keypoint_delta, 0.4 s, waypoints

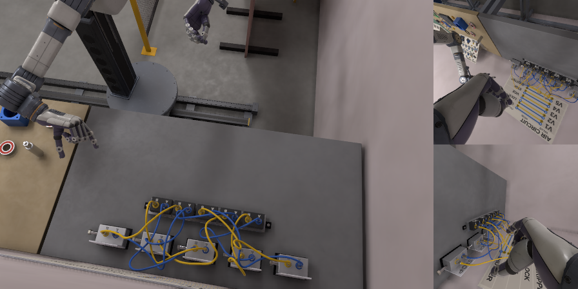R -418 887 356, 22 64 -73, 96 0 29, 58, tips 15 -3 125, 15 97 125, 6 44 75, -10 40 66, -22 40 59. L -49 853 727, 28 -4 -96, 82 -50 26, 0, tips 12 -51 120, 19 -46 124, 3 -52 125, -13 -51 122, -28 -53 109. Base. Camera 1184, -1 92 38, 100 1 0

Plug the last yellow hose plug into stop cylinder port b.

R499486509500502503500501503t500500500i500500500m500500501r500500501l500500500 L500500500503498501496502499t507484491i500511494m502509496r500499500l500500500 B500500500
